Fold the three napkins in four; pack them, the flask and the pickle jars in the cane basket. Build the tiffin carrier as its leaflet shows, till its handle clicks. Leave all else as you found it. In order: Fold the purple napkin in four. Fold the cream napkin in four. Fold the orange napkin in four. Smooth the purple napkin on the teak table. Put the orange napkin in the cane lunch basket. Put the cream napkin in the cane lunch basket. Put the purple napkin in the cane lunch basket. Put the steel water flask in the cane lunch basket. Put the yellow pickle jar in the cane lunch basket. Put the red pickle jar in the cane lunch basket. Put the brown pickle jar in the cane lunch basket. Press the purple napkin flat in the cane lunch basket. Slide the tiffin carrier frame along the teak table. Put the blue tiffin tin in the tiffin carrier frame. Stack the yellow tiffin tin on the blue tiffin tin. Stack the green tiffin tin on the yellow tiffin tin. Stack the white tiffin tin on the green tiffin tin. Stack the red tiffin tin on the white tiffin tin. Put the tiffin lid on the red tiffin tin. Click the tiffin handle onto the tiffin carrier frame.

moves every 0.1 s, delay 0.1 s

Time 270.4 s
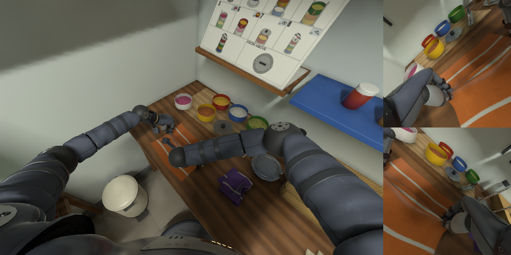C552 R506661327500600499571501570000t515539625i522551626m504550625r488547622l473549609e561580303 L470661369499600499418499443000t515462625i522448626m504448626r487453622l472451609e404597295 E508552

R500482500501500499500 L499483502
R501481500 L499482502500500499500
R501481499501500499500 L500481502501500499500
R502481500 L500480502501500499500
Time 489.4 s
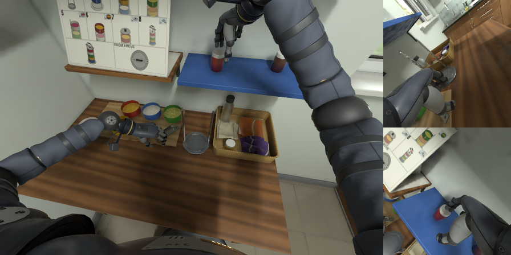C552 R526555373498599511483489598065t515507624i523587625m507587625r490540566l478539559e582556305 L461644338518598503403518485040t515480625i521425625m504425625r487425622l472423609e381589274 E508552

R499500523495500499500
R499500522496500499500
R499500521496500499500
R499500518496500499500
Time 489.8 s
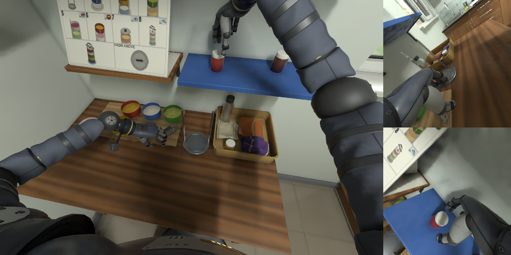C552 R525555383500600503483497598065t515507624i523587625m507587625r490540566l478539559e575548307 L461644338518598503403518485040t515480625i521425625m504425625r487425622l472423609e381589274 E508552

R499500510
R500500503
hold
hold
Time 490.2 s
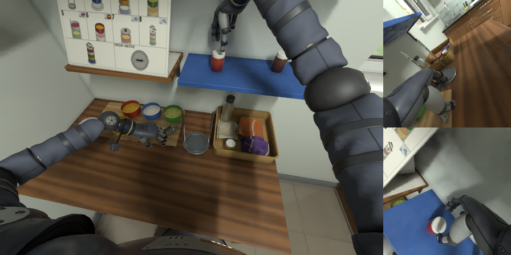C552 R525555387500600500482500598065t515507624i523587625m507587625r490540566l478539559e572546307 L461644338518598503403518485040t515480625i521425625m504425625r487425622l472423609e381589274 E508552

hold
R499503500
R499506501
R500509500
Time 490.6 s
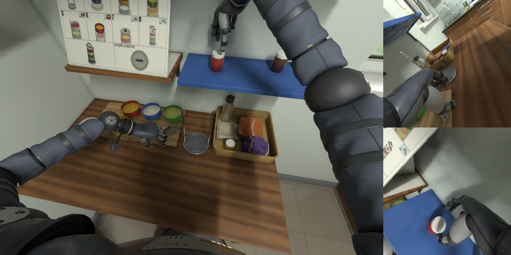C552 R525556387500600500483500598065t515507624i523587625m507587625r490540566l478539559e572547307 L461644338518598503403518485040t515480625i521425625m504425625r487425622l472423609e381589274 E508552

R500510500
R500511500
R500511500t500502500i500499500m500499500
R499510500t500501500
